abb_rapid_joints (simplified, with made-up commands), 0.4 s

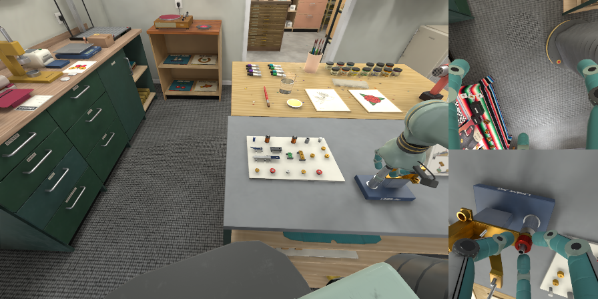R joints 117 103 -116 115 103 -110 -1, 295 -612 95, 9 -27 -96, 67 73 -14, 28, tips 0 -22 146, 19 11 146, -19 12 146. L joints 3 135 5 100 -79 109 -115, 336 443 397, 0 0 -100, 0 -100 0, 142, tips 0 82 147, 71 -41 147, -71 -41 147. Torso joints 407. Base. Head -18 45. Camera 100 -26 565, 67 -22 -71, -31 -95 0
T_ROB_R: MoveAbsJ [116.9,103.5,-116.3,114.7,103.3,-110.2,-0.7], v10, fine, tool0;
T_ROB_R: g_MoveTo 28.2;
T_ROB_R: Set_thumb [0.0,-22.2,146.4];
T_ROB_R: Set_index [19.0,10.7,146.1];
T_ROB_R: Set_middle [-19.0,11.8,146.4];
T_ROB_L: MoveAbsJ [3.1,135.0,5.1,99.6,-79.4,109.3,-114.8], v10, fine, tool0;
T_ROB_L: g_MoveTo 142.1;
T_ROB_L: Set_thumb [0.0,82.0,146.6];
T_ROB_L: Set_index [71.1,-41.0,146.5];
T_ROB_L: Set_middle [-71.1,-41.1,146.5];
Set_torso [407.4];
Set_base [0.0,0.0,0.0];
Set_head [-18.1,45.0];

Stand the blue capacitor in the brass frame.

T_ROB_R: MoveAbsJ [115.5,100.7,-107.1,105.3,124.9,-121.2,0.7], v100, fine, tool0;
T_ROB_R: g_MoveTo 27.8;
T_ROB_R: Set_thumb [0.0,-22.9,146.4];
T_ROB_R: Set_index [19.8,11.3,146.1];
T_ROB_R: Set_middle [-18.9,11.2,146.4];
Set_base [0.1,0.1,0.0];
Set_head [-18.0,45.0];
